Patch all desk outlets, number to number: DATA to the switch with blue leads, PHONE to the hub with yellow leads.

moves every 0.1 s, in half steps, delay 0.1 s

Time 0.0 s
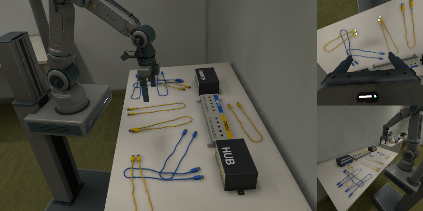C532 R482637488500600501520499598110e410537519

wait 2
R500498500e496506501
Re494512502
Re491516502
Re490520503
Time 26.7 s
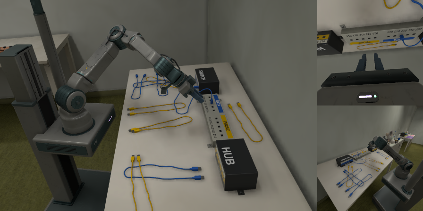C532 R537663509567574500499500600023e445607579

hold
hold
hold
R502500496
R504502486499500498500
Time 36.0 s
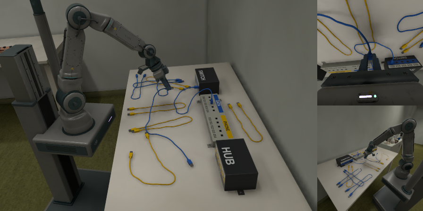C532 R503677568540592499502500600013e412570545

R584498594
R584502594
R580512590
R572528583
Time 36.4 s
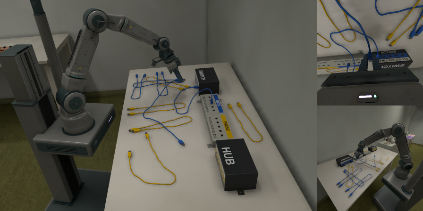C532 R520677589540592499501500600013e426579558

R551552559
R528568531
R510562509
R501546502
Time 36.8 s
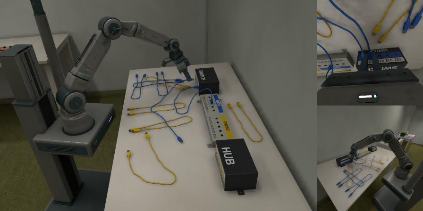C532 R531687602540592499501500600013e438592567

R499526498
hold
hold
hold
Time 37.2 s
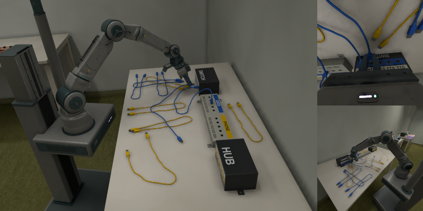C532 R532694602540592500501500600013e440594569

hold
R512500498500496500500
R524500498501496502500
R526502500
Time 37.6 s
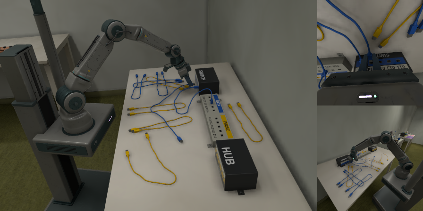C532 R533693602540592500500500600013e440595569

R521502501
R520500499500498497500
R522500498
R517500499500500497500
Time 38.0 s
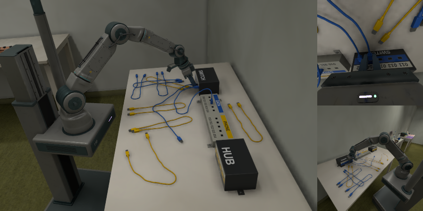C532 R538694602540592501499499600013e444597568

hold
R512500498
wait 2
R517500496501500494500
R522500495501500492500
R527500495501500492500
